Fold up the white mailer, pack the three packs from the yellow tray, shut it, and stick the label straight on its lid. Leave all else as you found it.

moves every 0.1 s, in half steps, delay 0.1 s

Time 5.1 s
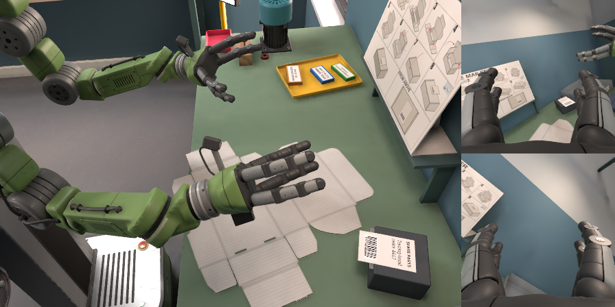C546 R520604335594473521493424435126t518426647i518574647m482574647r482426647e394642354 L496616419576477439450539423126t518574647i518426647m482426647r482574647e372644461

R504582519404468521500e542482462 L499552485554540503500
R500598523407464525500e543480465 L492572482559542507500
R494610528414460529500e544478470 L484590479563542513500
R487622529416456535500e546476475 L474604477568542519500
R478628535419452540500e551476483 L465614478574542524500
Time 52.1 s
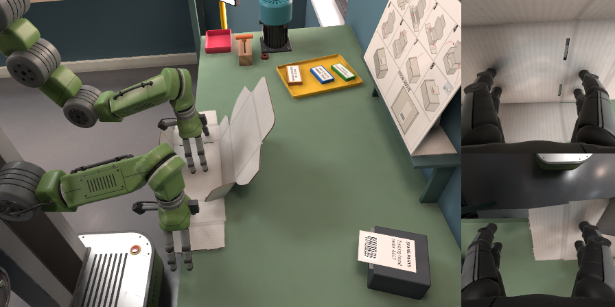C546 R456693362500600499498501600126t519420644i518579644m482579645r482421644e380641361 L459700442512599501499499600126t519574646i518424646m482426647r482574646e381662455

Rt500479483i500523484m500523484r500477484 Lt499499500
Rm500516488 Li500505502
hold
Li500506502
hold
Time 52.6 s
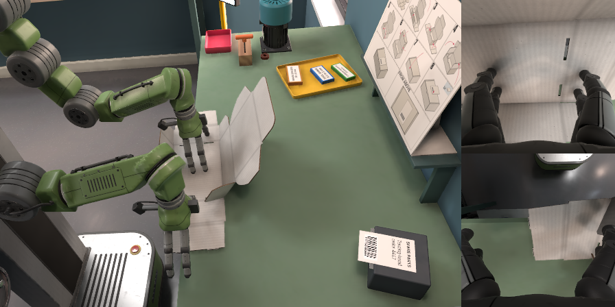C546 R456693362500600499498501600126t519400627i518601629m482602629r482398629e380641361 L459700442512599500499500600126t519575646i518424646m482426647r482574646e381662455

R504500501501502503500 Li500506503
R511502500503512510500 Lt499498501i500507503
R519504494505524521500
R532508489508540535500 Lt499497502
R542510486511552545500 L497526501i500508503
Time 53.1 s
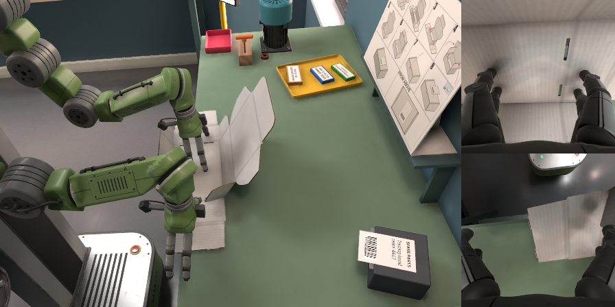C546 R458694361486599504515498599126t519399627i518601629m482602629r482398629e391635360 L459700442512599500499500600126t518575646i518424646m482426647r482574646e380662455

R544510491516558549500e630434468 Le487504501
R540510500518562548500e623450463 Le486502503
R540508519522564543500e602470462 Li500508503e486502503
R536508539526568538500e576486464 Lt498496502i500509503e486502503
R530510561531570531500
